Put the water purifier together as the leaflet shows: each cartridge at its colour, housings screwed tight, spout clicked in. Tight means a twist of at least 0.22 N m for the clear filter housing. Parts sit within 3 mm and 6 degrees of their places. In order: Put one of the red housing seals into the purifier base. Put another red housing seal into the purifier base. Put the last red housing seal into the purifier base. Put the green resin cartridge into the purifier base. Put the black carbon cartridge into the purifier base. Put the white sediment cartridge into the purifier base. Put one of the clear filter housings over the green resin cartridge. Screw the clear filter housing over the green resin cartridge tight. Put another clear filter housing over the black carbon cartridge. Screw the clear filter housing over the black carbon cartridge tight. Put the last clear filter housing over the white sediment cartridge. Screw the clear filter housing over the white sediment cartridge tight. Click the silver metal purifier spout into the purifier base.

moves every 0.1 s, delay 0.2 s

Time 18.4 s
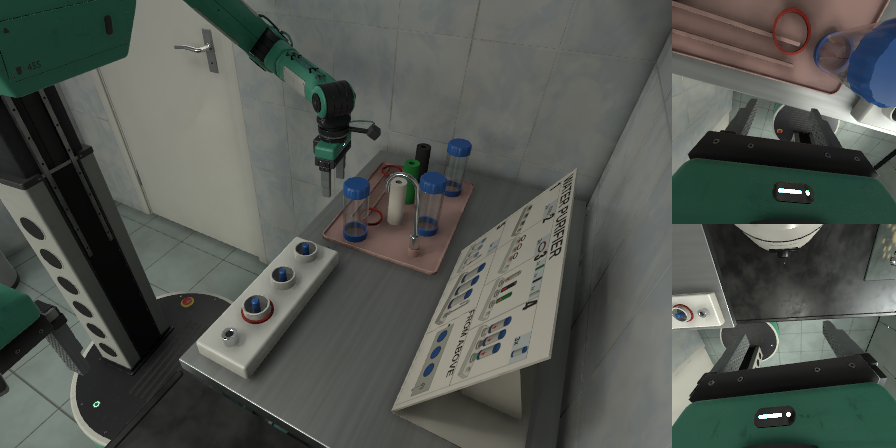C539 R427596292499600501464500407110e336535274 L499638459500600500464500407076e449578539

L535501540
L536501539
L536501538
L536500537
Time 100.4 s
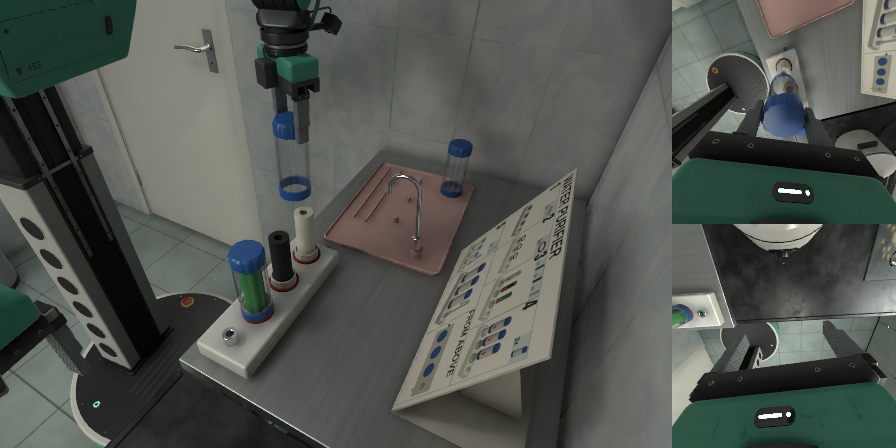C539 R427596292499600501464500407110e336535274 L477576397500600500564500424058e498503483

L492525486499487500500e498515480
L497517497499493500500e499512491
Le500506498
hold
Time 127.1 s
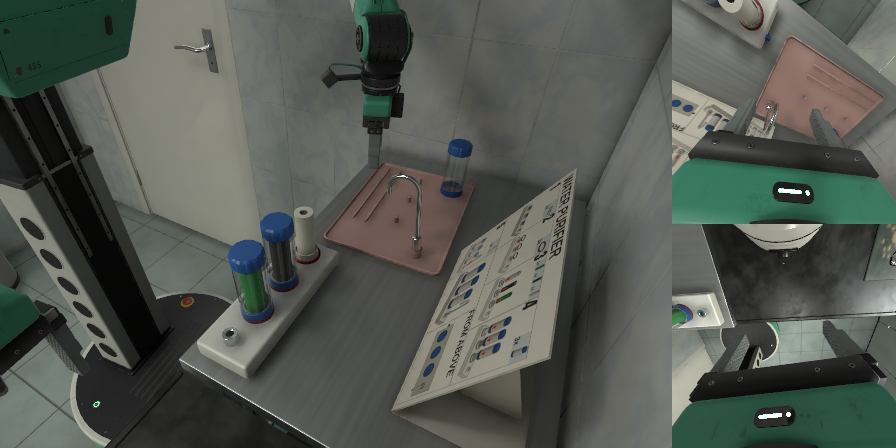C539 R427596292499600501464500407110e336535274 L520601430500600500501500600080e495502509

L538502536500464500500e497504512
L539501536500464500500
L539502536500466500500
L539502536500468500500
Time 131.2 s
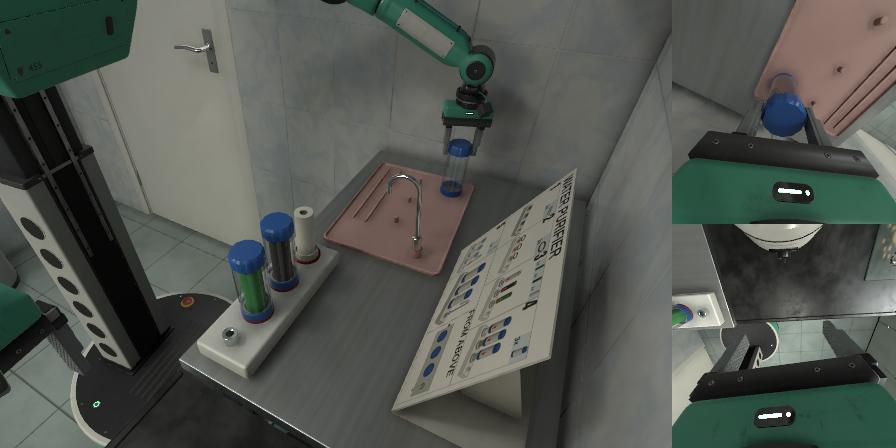C539 R428596292499600501464500407110e336535274 L574624476500600500400500509058e495524506

L460467481500476501500e494471528
L456475478500472500500e494476523
L454482476500469500500e494484518
L453485475499466501500e494491516
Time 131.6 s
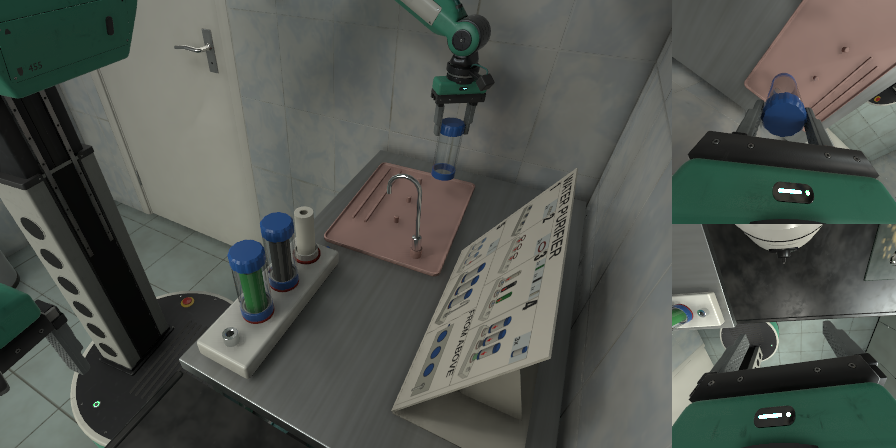C539 R427596292499600500464500407110e336534274 L560609470500600500402500480058e492509520

L453486474499463501500e495490511
L453485474500460501500e498486503
L453486473500459501500e500487498
L454485470500458501500e502486492
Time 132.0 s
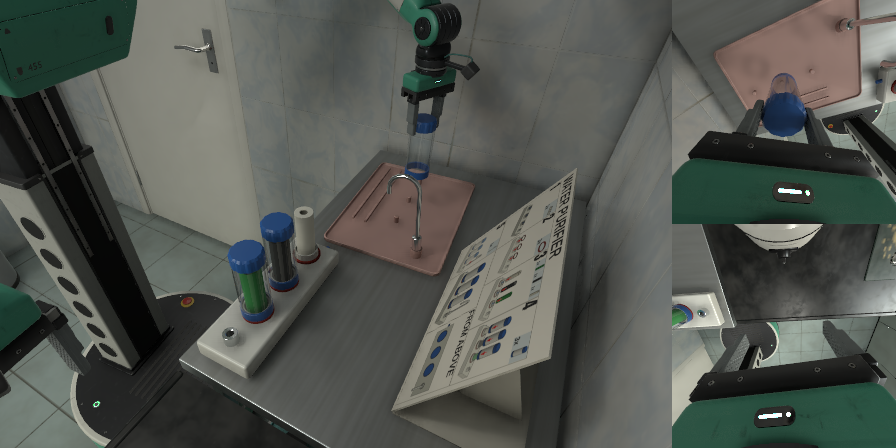C539 R427596292499600500464500407110e336535274 L538602457501600500431500428058e490504525

L455486469500458501500e503488489
L457486468500458501500e504489486
L459486467500458500500e506490479
L459486466500459500500e506488477
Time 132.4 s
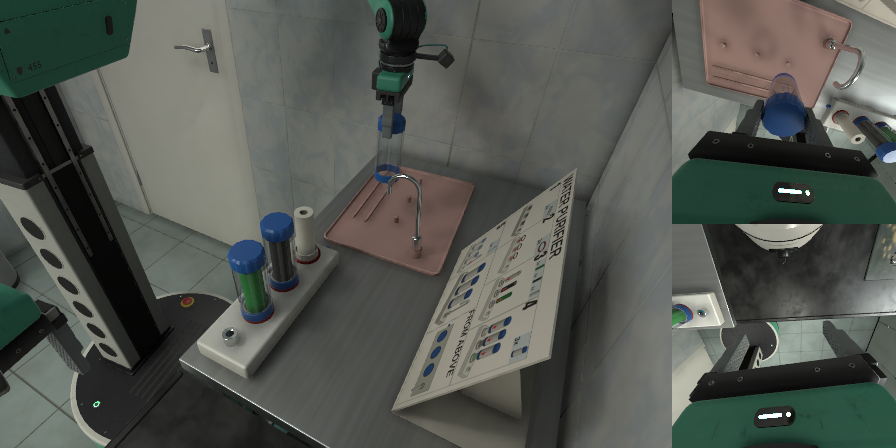C539 R427596292499600501464500407110e336535274 L522596445500600500479500402058e491498522

L460485464500461500500e507490471
L461485463500462501500e507491468
L462486463499464501500e506491466
L463486462499467500500e505491464
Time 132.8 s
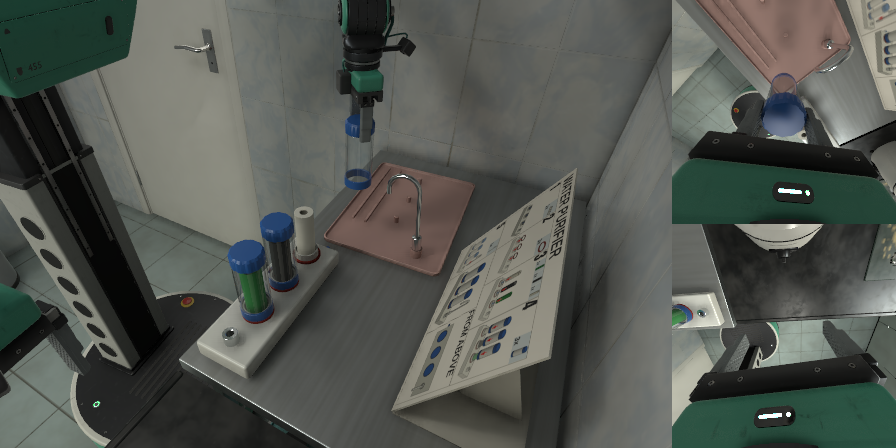C539 R427596292499600500464500407110e336535274 L505590430500600501538500407058e493493510

L464486462500471500500e504491462
L464488464500475500500e502492460
L469496470499482500500e501496464
L477503478499487500500
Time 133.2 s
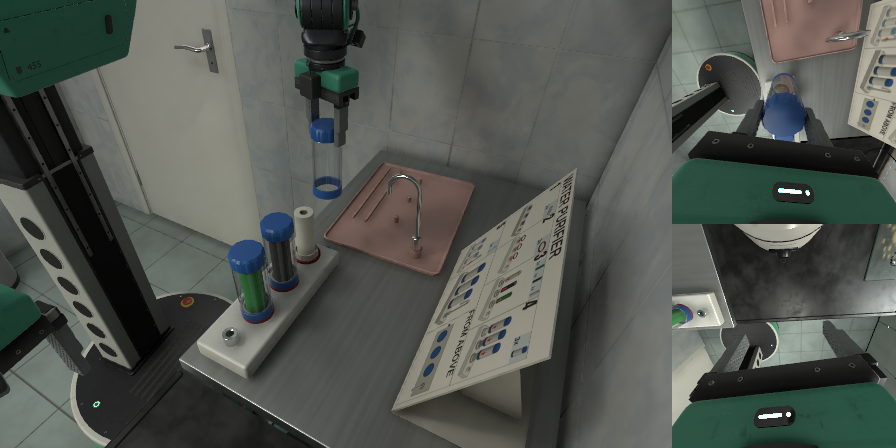C539 R427596292499600501464500407110e336535274 L489585413500600500576500435058e495488494

L488504489
L496501498500498500500
hold
hold
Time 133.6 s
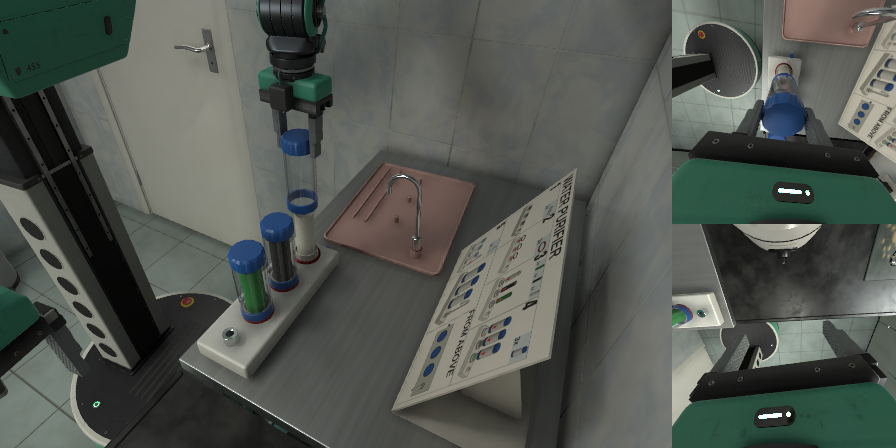C539 R427596292499600501464500407110e336535274 L481586404500600500585500448058e495488486

hold
hold
L500500502
hold
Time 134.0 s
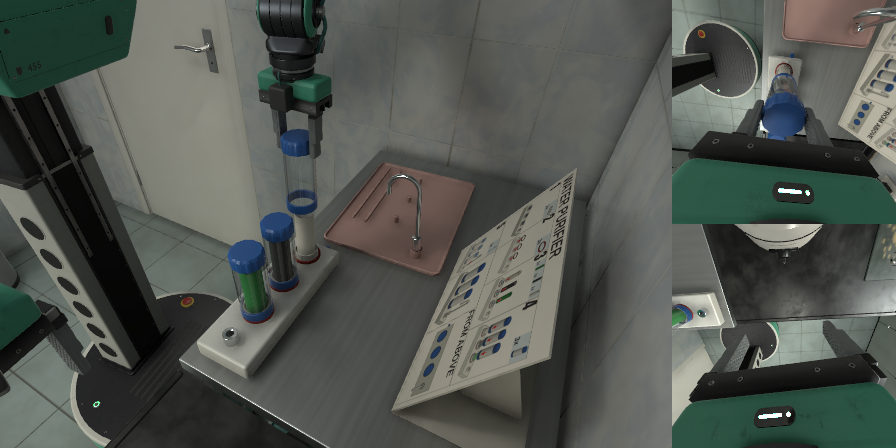C539 R427596292499600501464500407110e336535274 L481586404500600500585500448058e495488486

hold
hold
hold
L500513502
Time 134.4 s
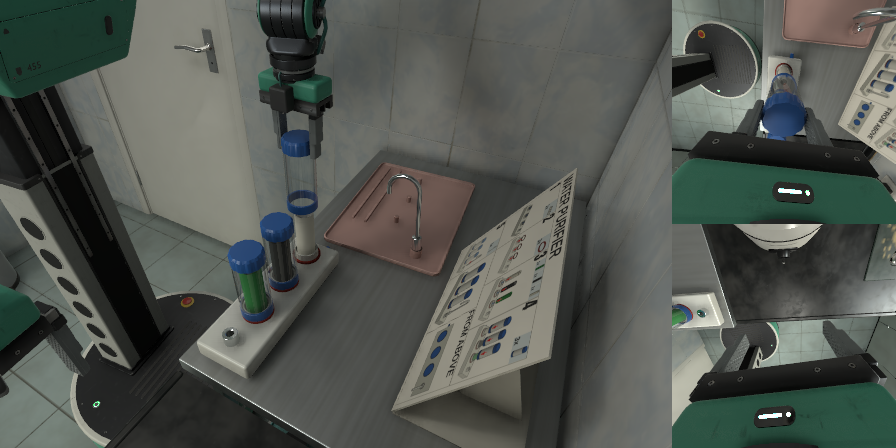C539 R427596292499600501464500407110e336535274 L481586404500600500585500448058e495488486

L500529503
L500543503
L500548502e504530489
L499544502e502527487
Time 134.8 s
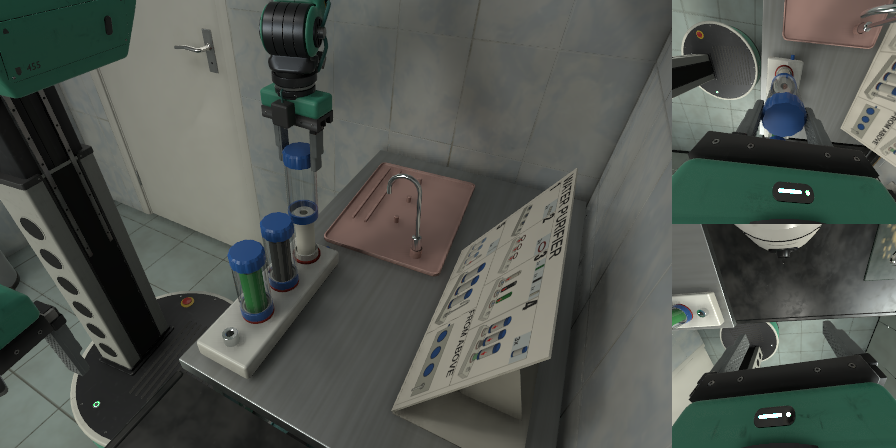C539 R427596292499600501464500407110e336535274 L481597405500600500585500448058e497496484

L499533502e502526495
Re502502500 L499518502e501520500
hold
L499500502
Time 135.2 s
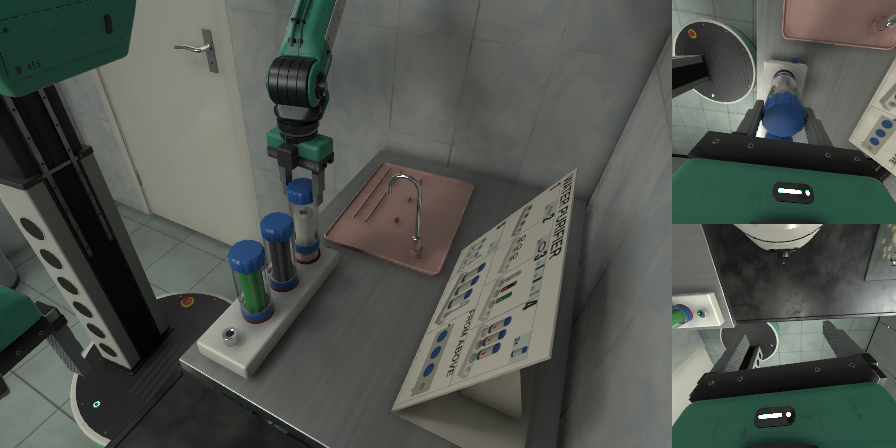C539 R427596292499600500464500407110e336534274 L481612405500600500585500448058e498506481

hold
hold
L499500501
L499501501
L499504501e501510501
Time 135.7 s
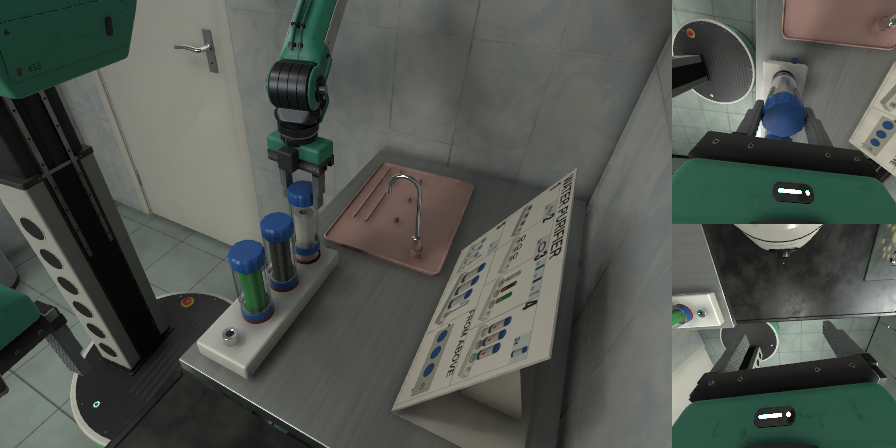C539 R427596292499600501464500407110e336535274 L481613405500600500585500448058e498507481

L499506501e501513501
L500505502
hold
hold
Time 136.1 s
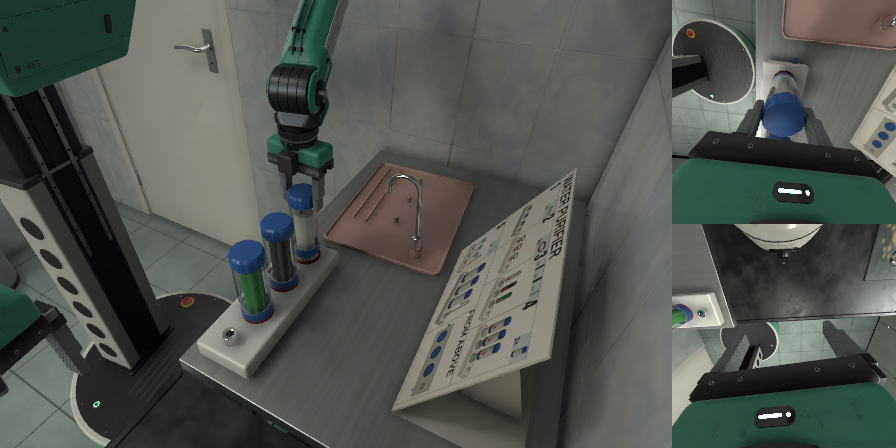C539 R427596292499600501464500407110e336535274 L481615405500600500585500448058e498510482

hold
L500499501500523501500
L500499500500546501500e499497498
L500499501500555501500
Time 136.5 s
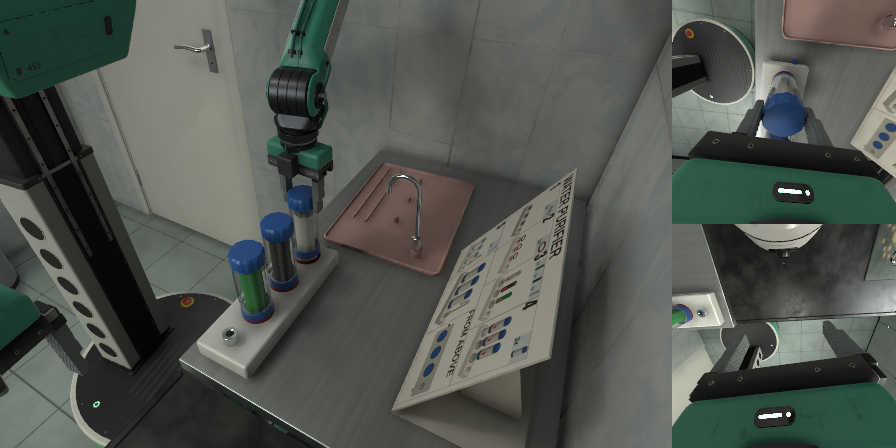C539 R427596292499600501464500407110e336535274 L481615405500600500578500437058e498510482

L500499501500556501500e500494497
L500499501500556501500
L500499501500556501500e500495497
Re502504500 L500499501500556501500
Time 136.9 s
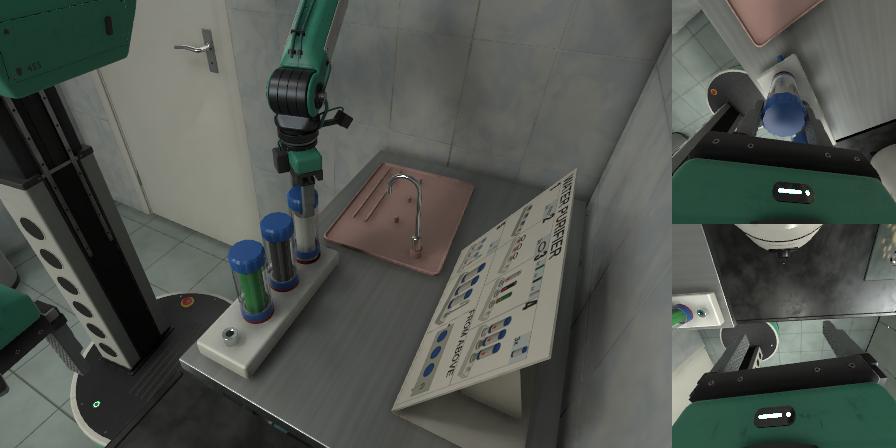C539 R427596292499600501464500407110e336534274 L481615405500600500517500401058e498508480

L500499501500556501500e499497494
L500499501499556500500
L500499501499555500500e500497498
L500499501499555501500e500507503
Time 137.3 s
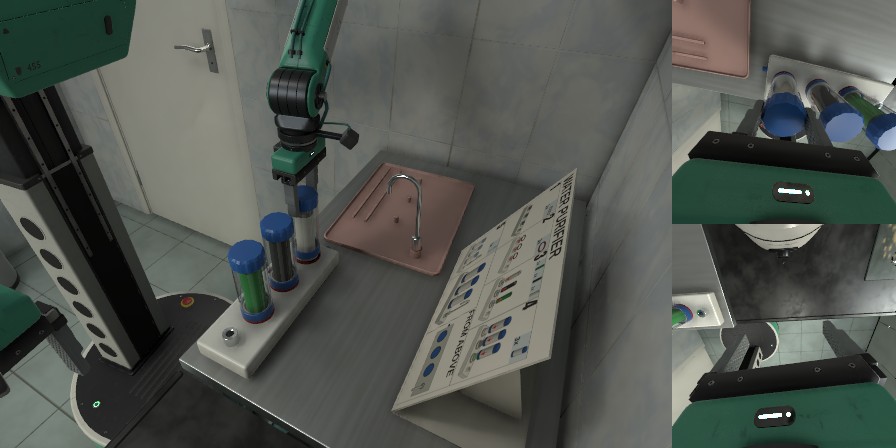C539 R427596292499600500464500407110e336536274 L481615405500600500438500422058e497506479

Re502502500 L500499501499556501500
L500499501499556501500e500506502
L500499501499555501500
L500499501499555501500e500500499
